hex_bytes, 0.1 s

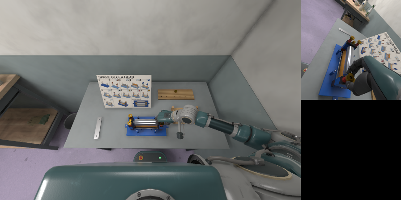R 75 637 195, 0 100 0, -95 0 30, 16, tips 12 32 124, 24 63 125, 6 64 124, -10 40 61, -21 39 55. Base. Head 0 60. Camera 796, 0 86 50, 100 0 0

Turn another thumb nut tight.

8088027FA8068028D7FE48008008008008008008008008008008008008008017F4800800800800800
